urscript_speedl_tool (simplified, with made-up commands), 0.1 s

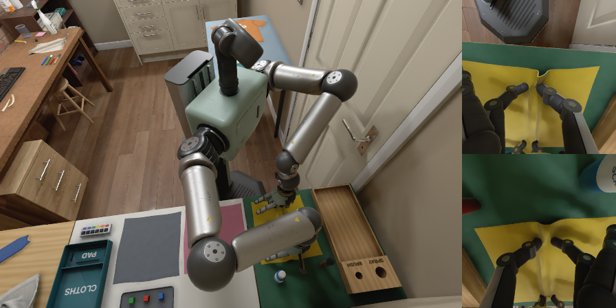R 183 899 185, 3 100 0, -99 3 -12, 13, tips 0 -4 144, 23 102 129, 0 27 146, -23 103 129. L 162 898 362, 2 100 1, 99 -2 11, 12, tips 0 5 145, 23 -103 129, 0 -26 147, -23 -103 129. Base. Camera 917, -5 81 58, 100 6 0

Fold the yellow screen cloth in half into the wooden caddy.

right: speedl(in_tool([0.000, 0.000, 0.000, 0.00, 0.00, 0.00]), a=5)
right: rq_move(255)
right: set_thumb([0.000, 0.066, -0.046])
right: set_index([0.000, -0.026, 0.025])
right: set_middle([0.000, -0.141, -0.048])
right: set_ring([0.000, -0.026, 0.025])
left: speedl(in_tool([0.002, 0.001, -0.007, 0.00, 0.00, 0.00]), a=5)
left: rq_move(255)
left: set_thumb([0.000, -0.101, -0.064])
left: set_index([0.000, 0.030, 0.025])
left: set_middle([0.000, 0.171, -0.079])
left: set_ring([0.000, 0.030, 0.025])
set_base([0.000, 0.000, 0.00])
